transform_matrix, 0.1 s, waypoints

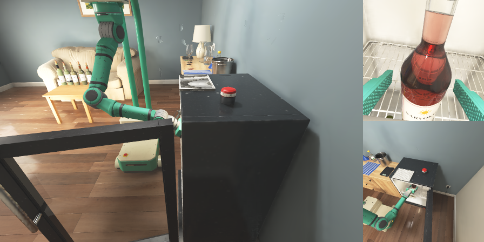R 432 533 686, 2 84 -53, 100 -2 0, 113. Camera 1239 405 1298, -86 1 -52, 2 100 -1
matrix: 0.005 1.000 0.016 0.432 0.535 -0.016 0.845 0.533 0.845 0.004 -0.535 0.686; gripper: 0.113

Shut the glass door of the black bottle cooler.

matrix: 0.003 1.000 0.014 0.431 0.536 -0.014 0.844 0.517 0.844 0.005 -0.536 0.689; gripper: 0.119
